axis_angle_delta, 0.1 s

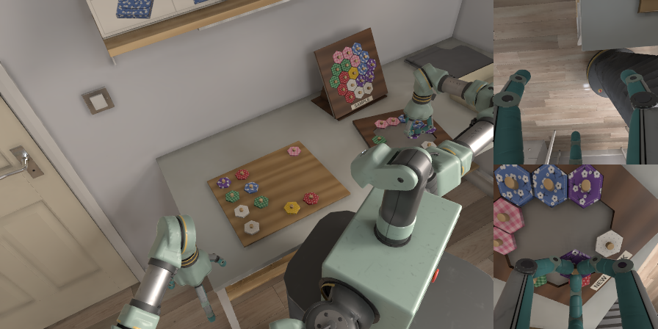R 171 -684 859, 0 1 -100, -77 64 1, 8, tips 0 -12 131, 10 5 132, -11 6 132. L 375 252 959, 0 0 -100, 0 -100 0, 142, tips 0 82 147, 71 -41 147, -71 -41 147. Base. Camera -57 435 1781, 51 -50 -70, -78 -61 -14

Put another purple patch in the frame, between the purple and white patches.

right position: -3.7 -4.5 -1.1; rotation: -0.31 0.09 -0.95 1.4; gripper: 0.0; thumb: 0.0 0.6 -0.3; index: -0.9 -0.6 -0.7; middle: 0.9 -0.6 -0.7
left position: 0.0 0.0 0.0
base: 0.0 0.0 0.0
